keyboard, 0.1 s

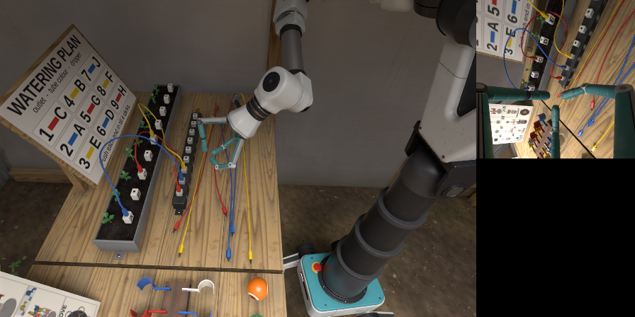R -91 597 515, -66 75 -11, 75 63 -20, 23, tips 0 -18 168, 15 9 168, -15 9 167. Base. Camera 786, 0 76 66, 100 -1 0

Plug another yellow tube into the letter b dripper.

> d10 f12 s18 k2 e3 l3
